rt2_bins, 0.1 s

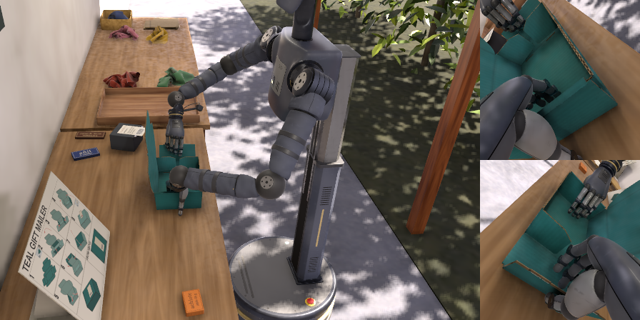R 465 -196 53, 6 9 -99, 5 99 9, 21, tips 15 24 124, 21 70 126, 4 51 126, -12 51 122, -28 53 109. L 483 119 15, 8 -2 -100, 5 100 -2, 90, tips 15 6 125, 21 -99 125, 4 -100 125, -12 -99 121, -28 -98 106. Base. Camera 565 1479 1062, -18 -83 -53, -98 19 5

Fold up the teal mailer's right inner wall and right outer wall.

0 128 128 128 128 128 128 205 128 128 128 128 127 128 128 128 128 128 128 128 128 128 128 128 128 128 128 128 128 6 128 128 128 128 128 128 128 128 128 128 128 128 128 128 128 128 128 128
